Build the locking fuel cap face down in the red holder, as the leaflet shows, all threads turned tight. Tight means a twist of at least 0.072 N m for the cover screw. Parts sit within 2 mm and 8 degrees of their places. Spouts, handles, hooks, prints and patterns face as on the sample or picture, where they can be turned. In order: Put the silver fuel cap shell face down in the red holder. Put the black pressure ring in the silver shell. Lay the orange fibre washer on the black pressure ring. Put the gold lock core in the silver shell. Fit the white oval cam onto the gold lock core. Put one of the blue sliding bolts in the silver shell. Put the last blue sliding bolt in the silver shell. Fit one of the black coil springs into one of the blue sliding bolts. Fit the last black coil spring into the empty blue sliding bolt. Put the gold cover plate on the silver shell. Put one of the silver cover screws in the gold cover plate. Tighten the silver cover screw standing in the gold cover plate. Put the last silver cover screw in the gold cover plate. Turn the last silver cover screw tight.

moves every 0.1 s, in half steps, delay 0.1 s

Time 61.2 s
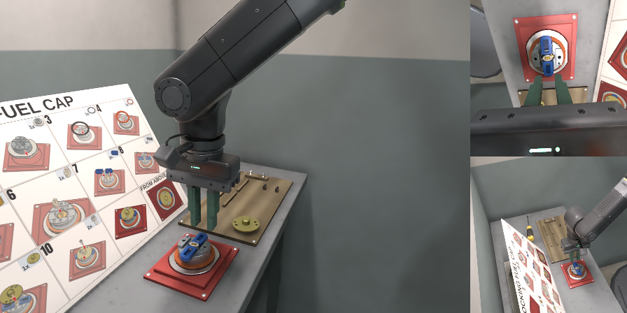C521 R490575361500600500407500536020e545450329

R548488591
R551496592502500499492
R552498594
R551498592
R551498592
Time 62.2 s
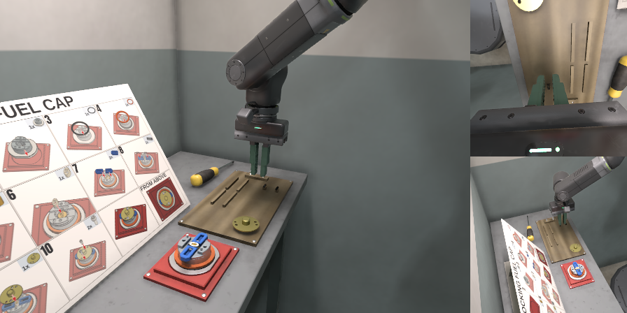C521 R517574412500600499407500538012e557451356

R522528541
R510526515
hold
hold
hold
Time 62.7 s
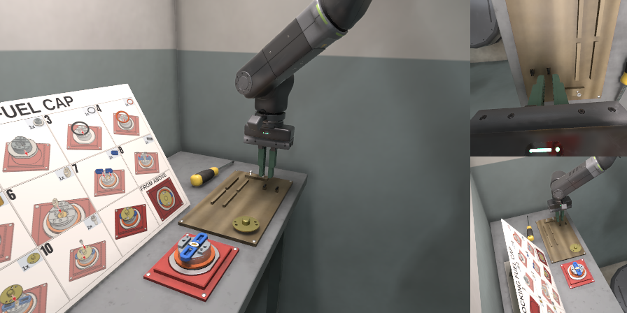C521 R521579420500600500407500538012e557456364

R499500498
hold
R501502497
R501504497
R501506497
R500506500
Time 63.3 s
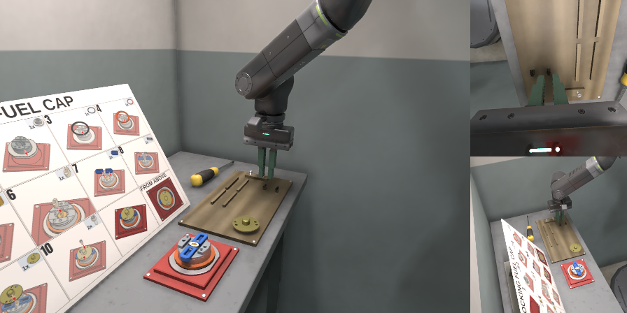C521 R521580420500600500407500538012e557456364

hold
R501500497
hold
hold
hold
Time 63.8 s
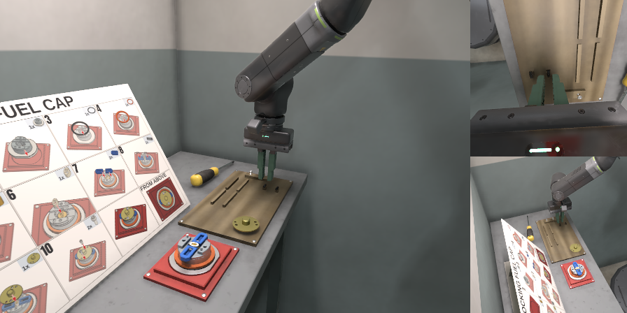C521 R521581420500600500407500538012e557457365

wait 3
R499498498
hold
R501498497
hold
R502504499
R503516501
R503522503
R503518501
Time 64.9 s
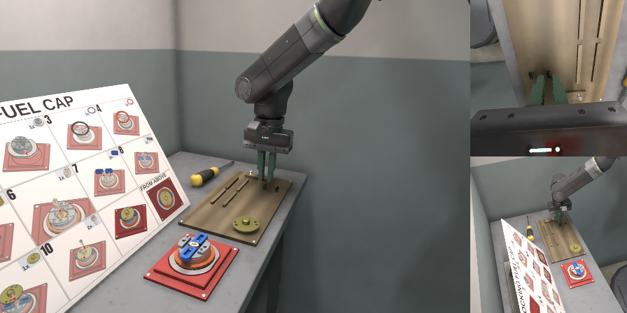C521 R521582420500600500407500538012e556458365

R502512499
hold
hold
R501498497500500500494
hold
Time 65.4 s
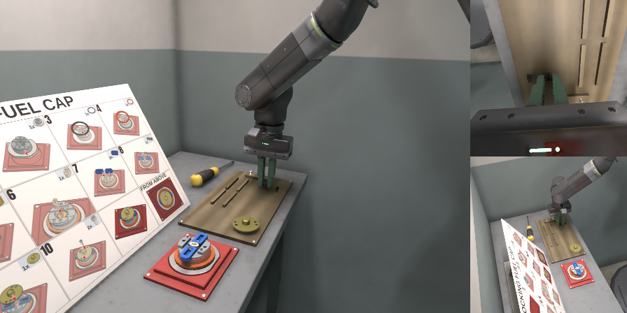C521 R521586420500600500407500538012e555460367

hold
hold
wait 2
R499480496
R496462489
R483452462
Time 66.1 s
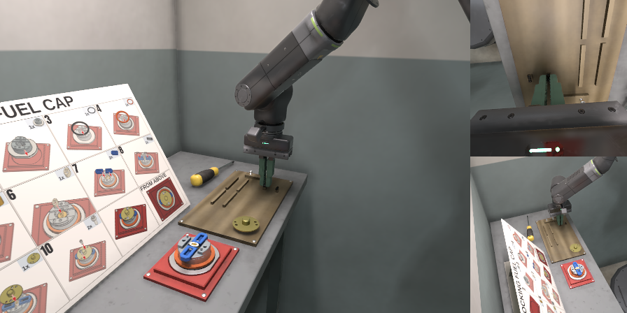C521 R521585420500600500407500538005e555459366

R468452433
R457464416
R454482409
R451494407
R453498407
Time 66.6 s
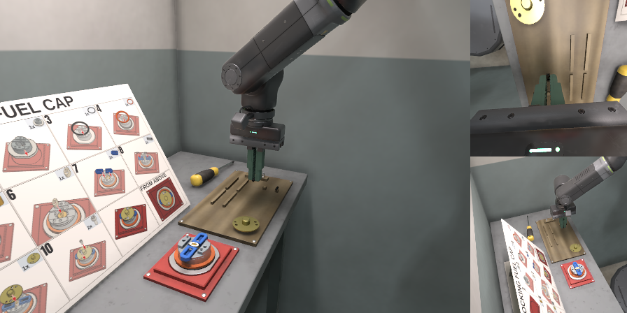C521 R512575402500600500407500538005e555451352

R453498407
R453498407
R453500407501498502500
R453500407
R454502409
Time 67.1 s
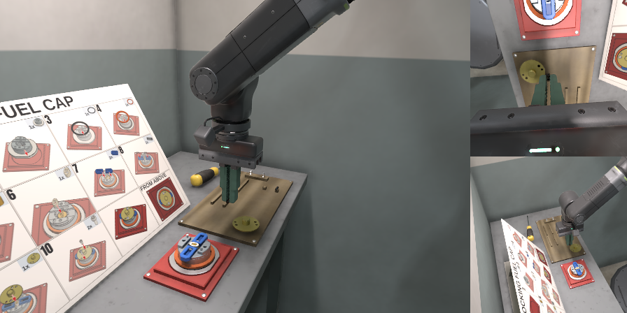C521 R498575377500600501407500537005e550449338

R458506413
R470516439
R484520465
R495514487498500501500
hold
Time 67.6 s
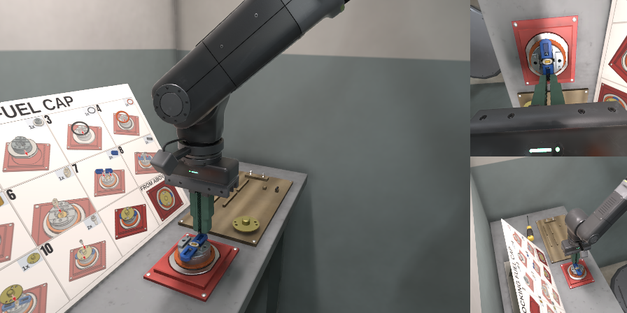C521 R488577358500600501407500537005e544451328

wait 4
R503498501
hold
R503498501
hold
hold
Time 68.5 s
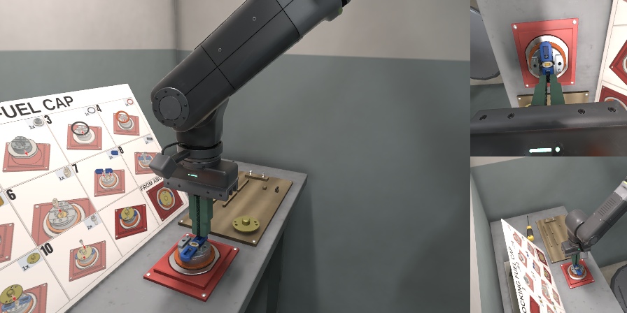C521 R488578357500600500407500537005e544451328

R503502501
R502506499500498500500
R502508499
R502506499
hold
hold
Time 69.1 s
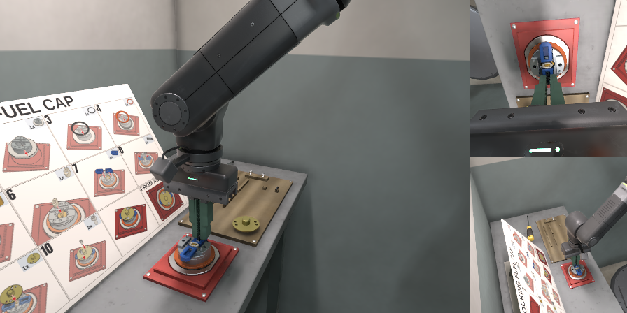C521 R488580357500600500407500536005e543452328

hold
R502500499500500500504
hold
R502496499
R502490499
R502488499500500500492
hold
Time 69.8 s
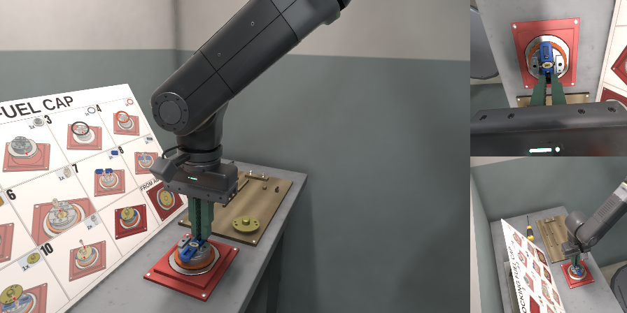C521 R488579357500600500407500536008e543452328

hold
hold
R503502501
R503508501
R503512501
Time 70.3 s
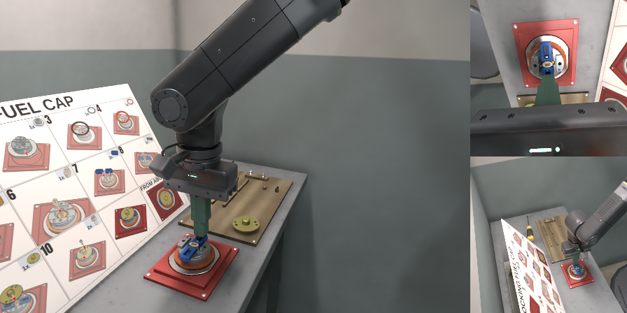C521 R488579357500600500407500536000e543452328

R502514499
R502514499
R502512499
hold
hold
